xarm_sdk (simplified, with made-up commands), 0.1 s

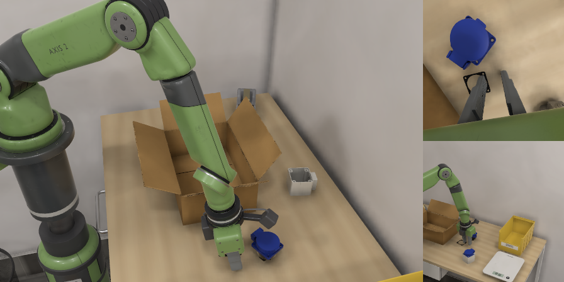R 448 67 7, 15 10 -98, 57 -82 0, 30. Camera 659 -381 682, -41 68 -61, 86 51 0
arm.set_servo_cartesian([447.7, 67.2, 7.3, -180.0, -10.3, 35.1])
arm.set_gripper_position(246)

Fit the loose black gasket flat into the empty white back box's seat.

arm.set_servo_cartesian([444.3, 71.0, 0.3, -179.9, -10.3, 35.1])
